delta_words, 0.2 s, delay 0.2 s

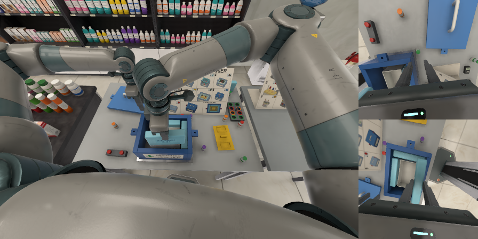R -55 433 209, 1 100 0, 5 0 -100, 32. L -199 516 417, 0 100 0, 2 0 100, 40. Base. Camera 693, 0 85 53, 100 0 0

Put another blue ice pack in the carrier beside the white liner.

R left 23 down 16 near 4 cw 4 close 32 L right 1 tipaway 0 B500500500
